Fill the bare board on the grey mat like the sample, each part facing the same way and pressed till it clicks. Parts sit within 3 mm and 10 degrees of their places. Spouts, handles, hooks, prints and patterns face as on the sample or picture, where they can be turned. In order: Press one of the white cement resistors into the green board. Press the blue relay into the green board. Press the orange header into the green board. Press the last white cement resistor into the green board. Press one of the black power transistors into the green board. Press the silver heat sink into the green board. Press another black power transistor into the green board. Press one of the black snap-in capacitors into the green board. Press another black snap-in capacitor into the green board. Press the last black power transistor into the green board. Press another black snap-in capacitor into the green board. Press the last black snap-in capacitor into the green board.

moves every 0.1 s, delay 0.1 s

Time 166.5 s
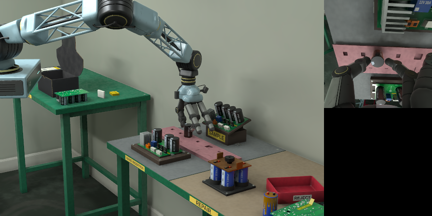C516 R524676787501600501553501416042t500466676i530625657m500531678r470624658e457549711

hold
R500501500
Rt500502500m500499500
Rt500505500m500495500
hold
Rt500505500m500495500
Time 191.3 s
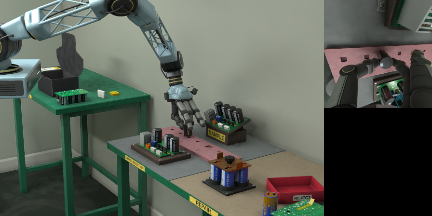C516 R519679792518595474551469420028t500492669i530601674m500542680r470594676e460540736

hold
R493503514501499501500
hold
hold
hold
hold
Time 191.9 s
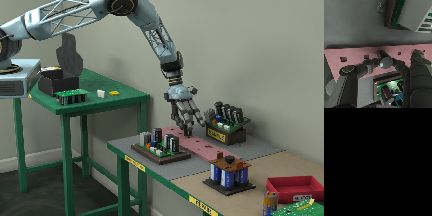C516 R519679792518595474550468420028t500492669i530601674m500542680r470594676e460540736

hold
hold
R494502514
R494502515
hold
R494503515501498501500
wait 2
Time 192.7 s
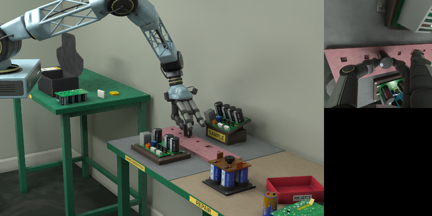C516 R519679793518595473550468420028t500492669i530601674m500542680r470594676e460540736

hold
hold
R493502514501498501500
hold
hold
R493502513501499501500
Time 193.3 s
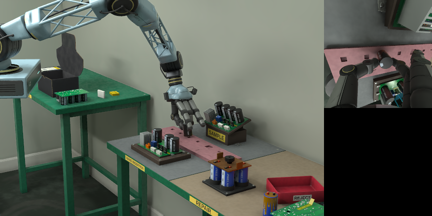C516 R519679793518595473550467420028t500492669i530601674m500542680r470594676e460540737

hold
R493503514
hold
R494502514
hold
hold
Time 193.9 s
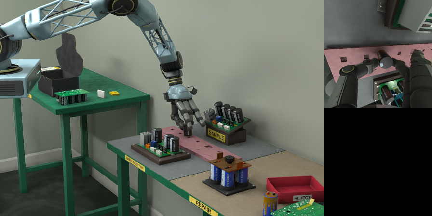C516 R519679793518594472550467420028t500492669i530601674m500542680r470594676e460540737

hold
R494503514501498500500
R495503515
hold
hold
R495502516501498501500
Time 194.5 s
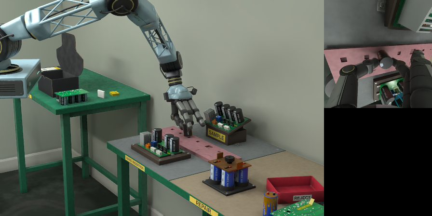C516 R519679793519594472550466420028t500492669i530601674m500542680r470594676e460540737

hold
R494502515
hold
R494502515501498501500
R493502515
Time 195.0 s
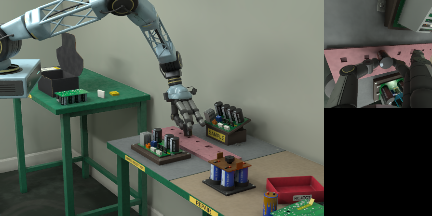C516 R519679793519594472550466420028t500492669i530601674m500542680r470594676e460539738

hold
R494502514
hold
hold
R494502515
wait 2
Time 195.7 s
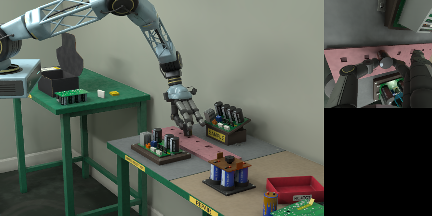C516 R519679793519594471550466420028t500492669i530601674m500542680r470594676e460539738

R495502515500499501500
R495502515500499501500
R494502516501498501500
R494502515
hold
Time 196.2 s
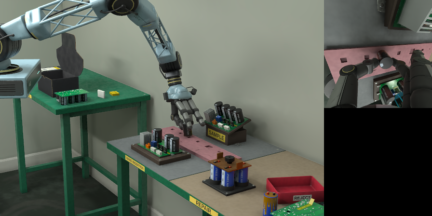C516 R519679793519594471549465420028t500492669i530601674m500542680r470594676e460539739

hold
R495502516
hold
R495502515
hold
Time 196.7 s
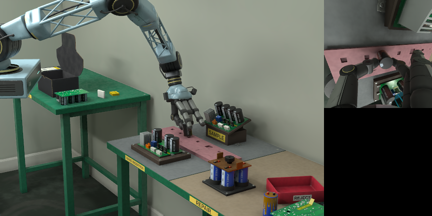C516 R519679793519594471549465420028t500492669i530601674m500542680r470594676e460540739

R495502516501497500500
R495502515
hold
R494502514
hold
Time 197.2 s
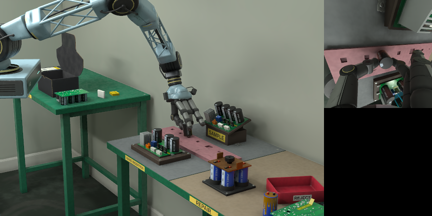C516 R519679793519593470549464421028t500492669i530601674m500542680r470594676e460539739

hold
R494502514501498500500
hold
hold
hold
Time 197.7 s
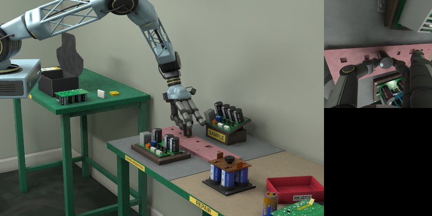C516 R519679793521593470550464421028t500492669i530601674m500542680r470594676e460539739

hold
R495502515
hold
hold
hold
R495502515501498500500
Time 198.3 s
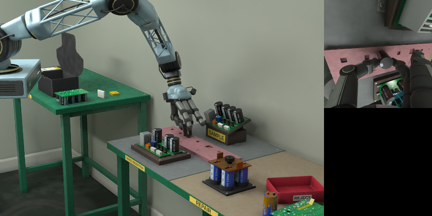C516 R519679793520593470549464421028t500492669i530601674m500542680r470594676e460539740

Rt500506497m500440475
Rm500441475
R496502515501498501500
hold
Rm500441476
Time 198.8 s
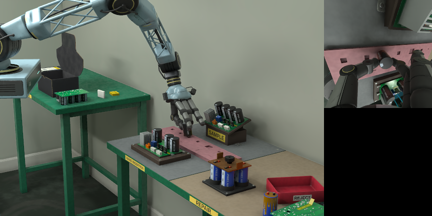C516 R519679793521593469549463421028t500491669i530601674m500542680r470594676e460539740

R495501514
hold
R495501512501498500500
hold
Rt500506497
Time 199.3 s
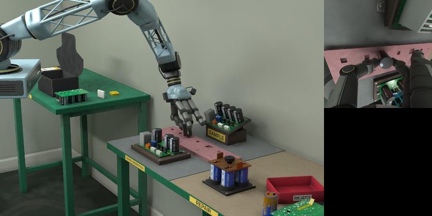C516 R519679793521593469549463421028t500491669i530601674m500542680r470594676e460539740

R495501512
R495501512500498501500
hold
hold
R496501512501499500500
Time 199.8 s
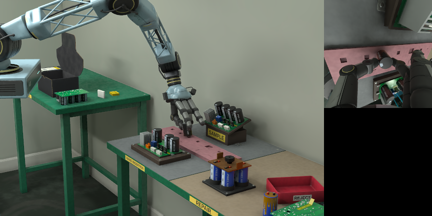C516 R519679793520593468549462422028t500491669i530601674m500542680r470594676e460539741

hold
hold
hold
Rt500505497m500444477
R496501512t500504498m500446479
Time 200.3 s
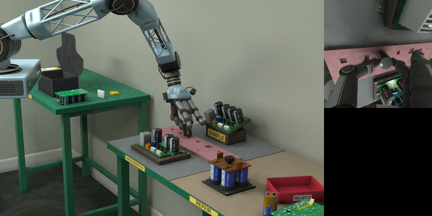C516 R519679793521593468549462421028t500491669i530601674m500542681r470594676e460539741

R497501512m500447479
Rt500504499m500447480
Rm500448480
R497501511500498500500t500503499
Rm500449481
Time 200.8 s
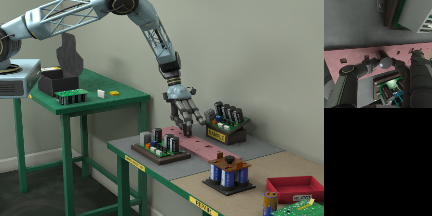C516 R519679793520593468548462421029t500490670i530601674m500541681r470594676e460539741

R496501511
hold
R496501510
hold
Rm500450481
hold
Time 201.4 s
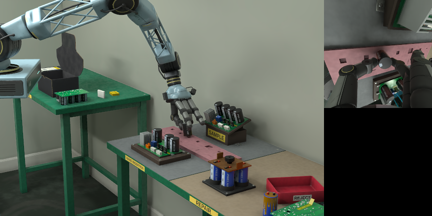C516 R519679793521592468549461422029t500489670i530601674m500540681r470594676e460539741

R496500510
R497500510500499500500
hold
hold
R497500510501498500500
hold
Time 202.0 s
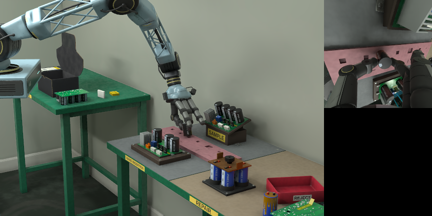C516 R519679793521592467548461422029t500488671i530601674m500540681r470594676e460539741

hold
Rt500504498m500452482
Rm500453482
R497500511t500503498m500454483
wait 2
Rt500503499
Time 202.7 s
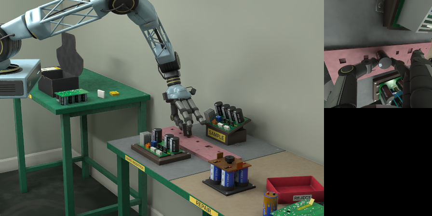C516 R519678793522592467548461422029t500487670i530601674m500539681r470594676e460539741

R497500510m500455484
hold
R496500509500498500500
hold
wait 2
R496500509
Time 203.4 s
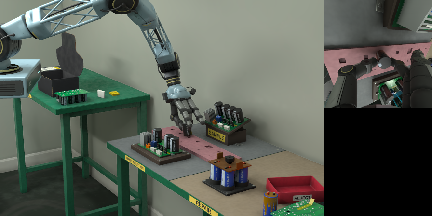C516 R519678793522592467549460422029t500487671i530601674m500539681r470594676e460538742

hold
hold
R496500510
R497500510
hold
hold
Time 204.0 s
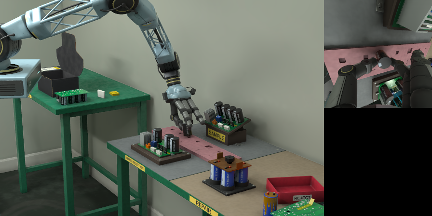C516 R519678793522592467549461422029t500487671i530601674m500539681r470594676e460539742

hold
R497500510
Rm500457484
hold
hold
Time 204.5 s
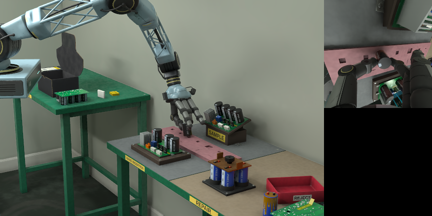C516 R519678793522592467549460422029t500487671i530601674m500539681r470594676e460539742

hold
R497500509
hold
hold
R496500509
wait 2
R497499509500499500500
hold
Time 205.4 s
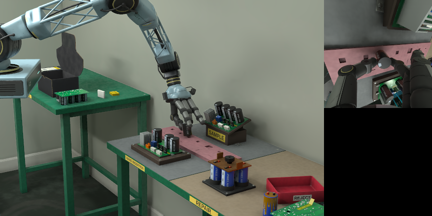C516 R519678793522592467549461422029t500486671i530601674m500538681r470594676e460538742

hold
hold
R498499509
hold
hold
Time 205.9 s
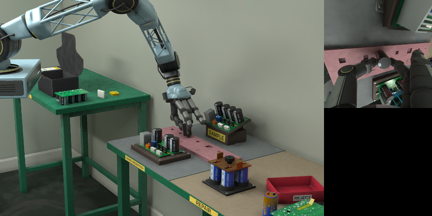C516 R519678793522592467549460422029t500486671i530601674m500538680r470594676e460538742

hold
hold
hold
hold
hold
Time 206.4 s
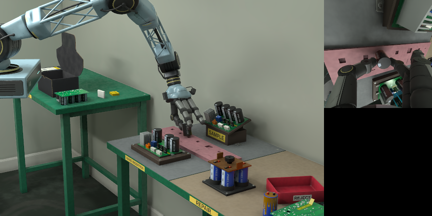C516 R519678793522592467549460422029t500486671i530601674m500538680r470594676e460538742

R498499509500498500500
R497499509
hold
hold
R496499508
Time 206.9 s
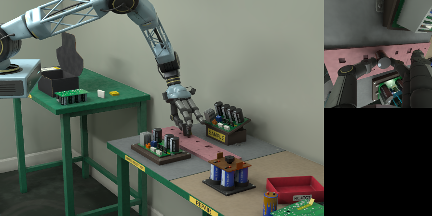C516 R519678793522592467549460422029t500485671i530601674m500538680r470594676e460538742

hold
hold
R496499508500499500500
Rm500458485
R497499509
hold
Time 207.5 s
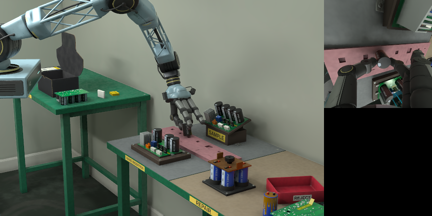C516 R519678793522592466549460423029t500485672i530601674m500537680r470594676e460538742

hold
hold
hold
hold
R498499509
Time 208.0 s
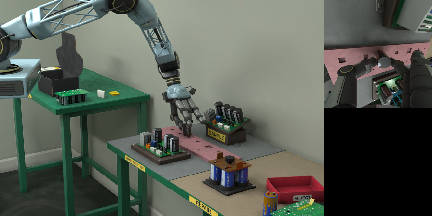C516 R519678793522592466549460423029t500485672i530601674m500537680r470594676e460538742

R498499509500499500500
hold
hold
hold
hold
R497499509
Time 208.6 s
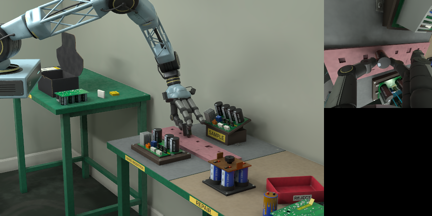C516 R519678793522591466549459423029t500485672i530601674m500537680r470594676e460538742

hold
hold
R496499509
hold
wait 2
R497499509
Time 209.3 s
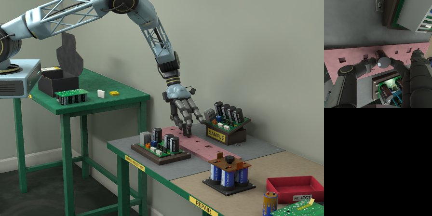C516 R519678793522591466549459423029t500485672i530601674m500537680r470594676e460538742

R498499509500499500500
hold
hold
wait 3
R498499510
hold
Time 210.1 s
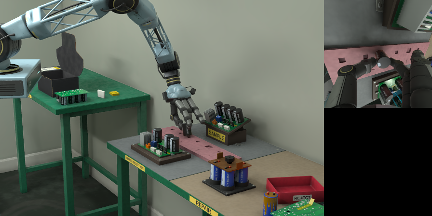C516 R519678793522591466549459423029t500485672i530601674m500537680r470594676e460538743

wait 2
R497499509
hold
R497499509500499500500
R496499509
hold
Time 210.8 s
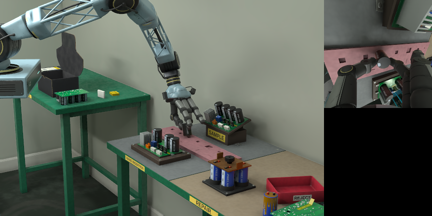C516 R519678793522591465548459423029t500485672i530601674m500537680r470594676e460538743

R496499508500498500500
hold
R497499509
hold
hold
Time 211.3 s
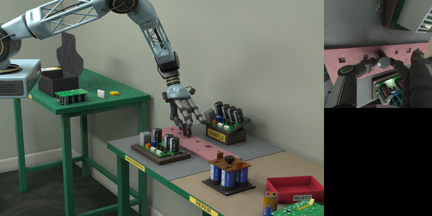C516 R519678793522591465549459423029t500485672i530601674m500537680r470594676e460538743

hold
hold
hold
R498499510500499500500
hold
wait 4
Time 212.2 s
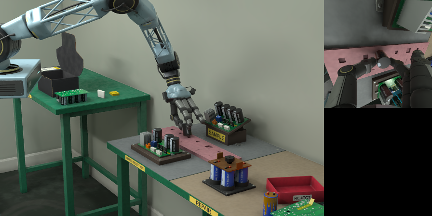C516 R519678793522591465549458423029t500485672i530601674m500537680r470594676e460538743

hold
R497499509
hold
R496499509
hold
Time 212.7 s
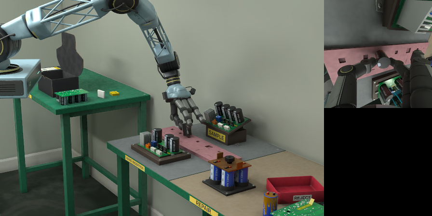C516 R519678793522591465549458423029t500485672i530601674m500537680r470594676e460538743

hold
hold
R497499509
hold
R497499509500499499500
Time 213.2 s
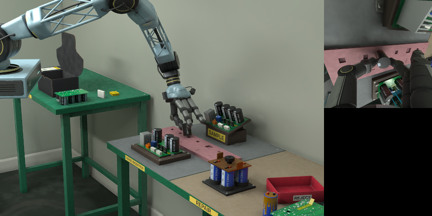C516 R519678793522591465549458423029t500485672i530601674m500537680r470594676e460538743

hold
hold
hold
R498499509
hold
R498499510
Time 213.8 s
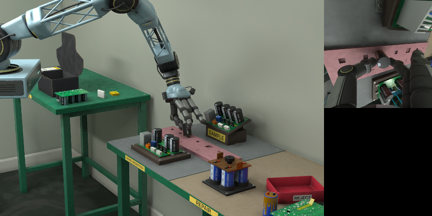C516 R519678793523591465549458423029t500485672i530601674m500537680r470594676e460538744

hold
hold
R498499509
hold
R497499509
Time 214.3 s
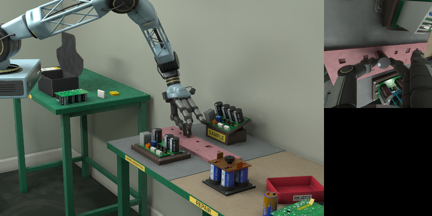C516 R519678793523591464548458423029t500485672i530601674m500537680r470594676e460538744

hold
R496499508
hold
hold
hold
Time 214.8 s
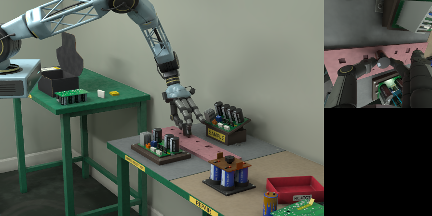C516 R519678793523591464549458424029t500485672i530601674m500537680r470594676e460538744

R497499509500499499500
hold
hold
R498499509
hold
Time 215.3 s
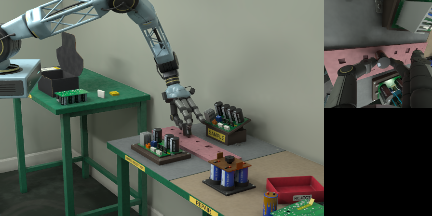C516 R519678793524590464548457424029t500485672i530601674m500537680r470594676e460538744

hold
hold
R498499509
hold
hold
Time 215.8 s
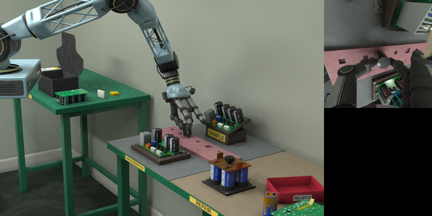C516 R519678793524590464548457424029t500484672i530601674m500537680r470594676e460538744

hold
hold
hold
R498501505500499501500t500510496m500463487
Rt500514494m500467488
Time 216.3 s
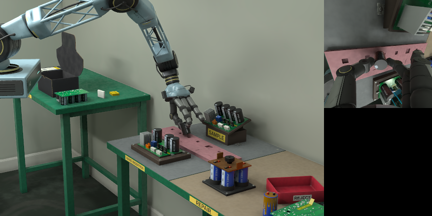C516 R519677796525590464549457424030t500478674i530601674m500531679r470594676e459537746

R499503500t500515494m500468489
R499503500
hold
hold
hold
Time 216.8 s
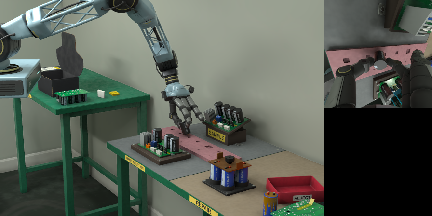C516 R518677795524590465549457424030t500478674i530601674m500531679r470594676e459537745

R500503500
hold
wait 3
R500500500t500512495m500472491
R500497500t500510496m500474492
R500494500t500510496m500477493
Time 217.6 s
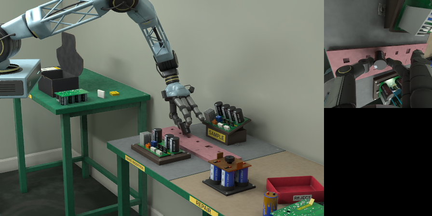C516 R519676795524590465549457424030t500477674i530601674m500530679r470594676e459537745

R499490499t500506498m500485496
R498489496501498501500t500502500m500489498r500499501
R496490491502494502500t500503499
R493489484503490504500m500490498r500501500
R489488478504486505500t500505498m500490497
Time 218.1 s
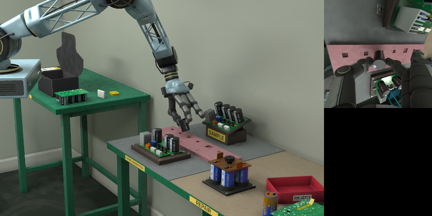C516 R517671792524592469556460427032t500474675i530601674m500529679r470594677e457532739

R487486472504481507500t500507498m500489497
R484485466505478509500t500509497m500488497
R483485463505476511500t500510496m500486496
R482485461504475511500t500511496m500485496
R483485461503474511500t500512496m500483496e476494444
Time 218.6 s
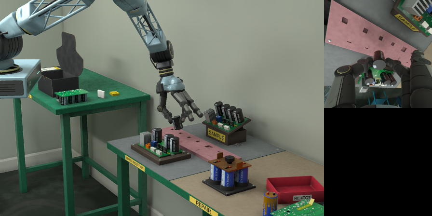C516 R509664775519597484585476454031t500475674i530601674m500530679r470595677e446522714

R483485462502474512500
R483488463501475512500t500512496m500483495
R485490466500477511500t500511496
R486492471499480510500
R488495476499483508500
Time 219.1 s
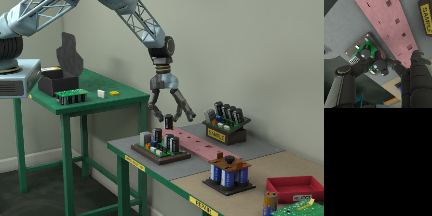C516 R500658757506599491600493495031t500476674i530601674m500530680r470595676e436522692

R491500482499487506500
R494503487498491505500
R497505493
R499505498499499501500t500508497m500485496
Rt500504499m500489497r500499500
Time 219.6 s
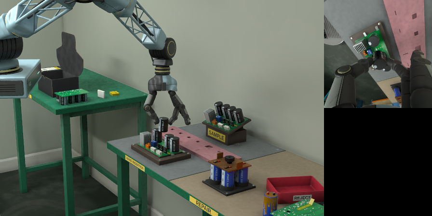C516 R497659751501599490600500509031t500476674i530601674m500530680r470595676e434524687

Rt500502499i500507496m500490497r500500499
R500500500500500500500r500502499
Ri500507495
Rr500503499
hold
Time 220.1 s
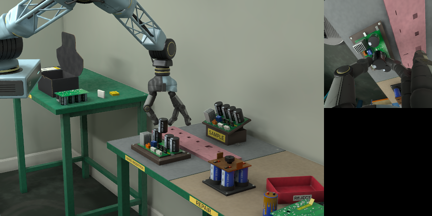C516 R497659751501599490600500509032t500474674i530605672m500529679r470597675e434525687

hold
R500502500500499499500t500510497i500507495m500487496r500503499
R500504501t500515495i500507495m500481494r500502499
R500505501500499499500t500516495i500506496r500499500
R501505501500499498500i500505497m500480494r500497501
